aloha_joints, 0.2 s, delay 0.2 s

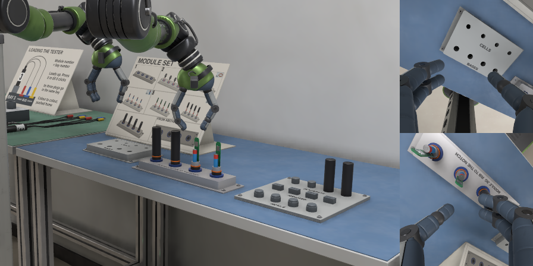R joints -31 3 86 -37 -80 -101, 472 -60 137, -2 3 -100, -71 70 3, 33, tips 0 -26 146, 12 25 146, -12 25 147. L joints 21 2 92 40 -89 96, 485 300 167, 1 1 -100, 43 -90 0, 60, tips 0 39 146, 12 -38 147, -12 -38 147. Torso joints 836. Base. Camera -533 -1002 388, 72 66 -20, 68 -73 2
[0.361, 0.035, 1.609, 0.690, -1.559, 1.675, 0.47, 0.000, 0.039, 0.146, 0.012, -0.038, 0.147, -0.012, -0.038, 0.147, -0.533, 0.051, 1.509, -0.648, -1.393, -1.768, 0.26, 0.000, -0.026, 0.146, 0.012, 0.025, 0.146, -0.012, 0.025, 0.147, 0.836, 0.000, 0.000, 0.000]

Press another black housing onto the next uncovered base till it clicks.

[0.361, 0.035, 1.609, 0.690, -1.559, 1.675, 0.48, 0.000, 0.039, 0.145, 0.012, -0.038, 0.147, -0.012, -0.037, 0.147, -0.247, 0.046, 1.492, -0.604, -1.208, -1.994, 0.27, 0.000, -0.026, 0.146, 0.012, 0.025, 0.146, -0.012, 0.025, 0.147, 0.836, 0.000, 0.000, 0.000]
